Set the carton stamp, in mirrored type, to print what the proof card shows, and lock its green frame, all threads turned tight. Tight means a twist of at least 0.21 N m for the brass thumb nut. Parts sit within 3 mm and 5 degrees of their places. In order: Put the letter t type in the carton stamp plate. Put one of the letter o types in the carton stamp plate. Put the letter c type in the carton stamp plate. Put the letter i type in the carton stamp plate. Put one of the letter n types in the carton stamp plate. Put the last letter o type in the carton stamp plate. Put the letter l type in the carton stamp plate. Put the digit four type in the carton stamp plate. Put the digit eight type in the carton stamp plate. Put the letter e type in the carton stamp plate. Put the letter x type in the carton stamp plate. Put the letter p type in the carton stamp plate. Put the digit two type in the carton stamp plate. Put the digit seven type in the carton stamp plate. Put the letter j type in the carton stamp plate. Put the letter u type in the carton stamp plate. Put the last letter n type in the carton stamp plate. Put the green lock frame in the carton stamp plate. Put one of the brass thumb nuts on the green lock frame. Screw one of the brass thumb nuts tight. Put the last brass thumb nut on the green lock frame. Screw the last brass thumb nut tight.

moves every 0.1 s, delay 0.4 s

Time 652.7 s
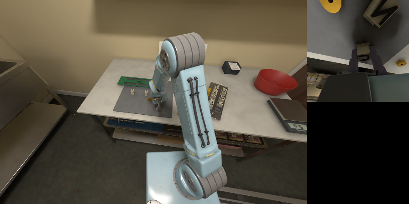C550 R506655366500600500592500539025e519537322

R501483500
R503471501500502500500
R508465500500504500500
R527471500500508500500
R548482501500511500500
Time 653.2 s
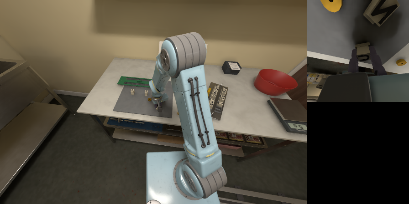C550 R506653366500600500592500539025e520535320

R559491502500512500500
R561497501500512500500
R560500500500512500500
R561500500500513500500
R560500501500513499500
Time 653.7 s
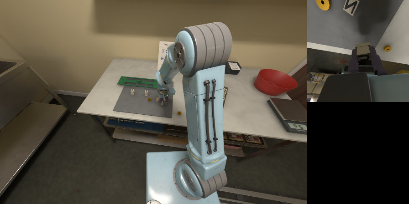C550 R521639366500600500597500526025e531527312

R560500501500513499500
R560500501500512500500
R561500501500512500500e522505508
R560501501500512500500
R560500501500513500500
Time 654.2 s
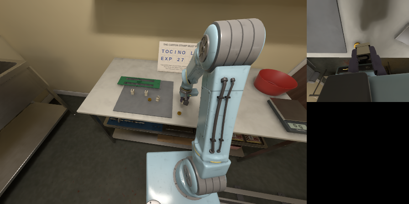C550 R554639366500600500600500502025e544527313

R561500500500513500500
R559500500500512499500
R552502501500512499500
R541504501500512500500
R531506500500513500500
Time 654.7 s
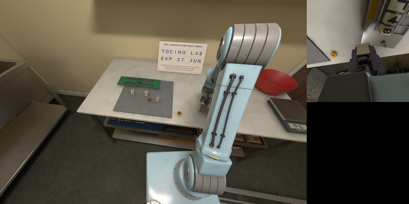C550 R588639367499600500598501479025e558531318

R521508500500512500500
R511508500500509499500
R503506500500506499500
R500503500501503500500
hold
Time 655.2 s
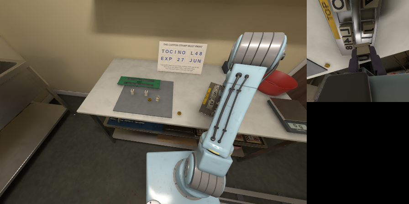C550 R612642367500600500589500454025e569537324

hold
hold
hold
hold
hold
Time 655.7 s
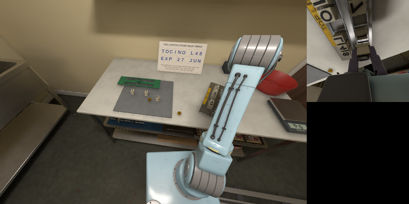C550 R613643367500600501586500449025e569538325

R502502500500501500500
R503506500
R503514500
R501520500
R500519500
R500514500
R500510501
R500508500
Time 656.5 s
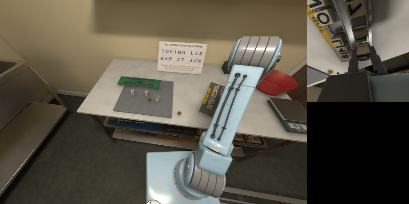C550 R614648367500600500586500449025e571541327

R500505500
hold
hold
R500501500500500500512
hold
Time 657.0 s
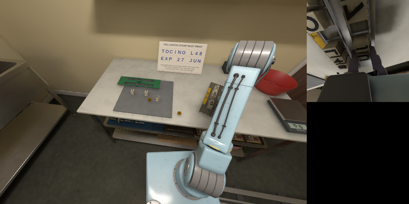C550 R614654367500600500586500449025e573543330

hold
hold
R499499501
R497498502
R497492502
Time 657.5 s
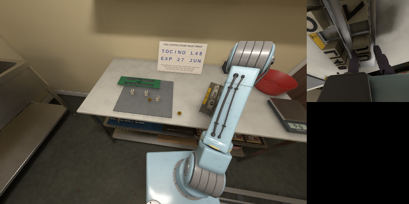C550 R614655367500600500586500449037e573544330

R499483501
R496476501500498500496
R490473501500493500500
R476477503500488500500
R458486506500482500500
